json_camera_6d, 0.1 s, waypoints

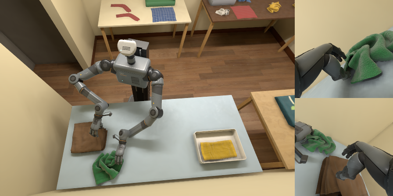R -404 280 1172, -8 67 74, -33 68 -65, 62, tips 17 8 124, 27 86 125, 6 86 125, -16 86 121. L -242 522 1183, -8 93 35, 9 -34 94, 47, tips 17 -15 124, 26 -78 125, 6 -79 124, -15 -78 121. Base. Camera 1329, 0 -47 -88
{"right": {"position": [-0.404, 0.280, 1.172], "rotation": [0.940, 0.298, -0.164, -0.330, 0.682, -0.652], "gripper": 0.062, "thumb": [0.017, 0.008, 0.124], "index": [0.027, 0.086, 0.125], "middle": [0.006, 0.086, 0.125], "ring": [-0.016, 0.086, 0.121]}, "left": {"position": [-0.242, 0.522, 1.183], "rotation": [-0.993, -0.102, 0.053, 0.085, -0.344, 0.935], "gripper": 0.047, "thumb": [0.017, -0.015, 0.124], "index": [0.026, -0.078, 0.125], "middle": [0.006, -0.079, 0.124], "ring": [-0.015, -0.078, 0.121]}, "base": [0.000, 0.000, 0.000]}

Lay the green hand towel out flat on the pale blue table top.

{"right": {"position": [-0.404, 0.280, 1.172], "rotation": [0.940, 0.301, -0.160, -0.331, 0.693, -0.641], "gripper": 0.062, "thumb": [0.017, 0.008, 0.124], "index": [0.028, 0.087, 0.125], "middle": [0.006, 0.085, 0.125], "ring": [-0.017, 0.086, 0.121]}, "left": {"position": [-0.244, 0.537, 1.176], "rotation": [-0.992, -0.107, 0.063, 0.097, -0.345, 0.934], "gripper": 0.042, "thumb": [0.017, -0.017, 0.124], "index": [0.026, -0.075, 0.124], "middle": [0.006, -0.077, 0.124], "ring": [-0.015, -0.076, 0.121]}, "base": [0.000, 0.000, 0.000]}
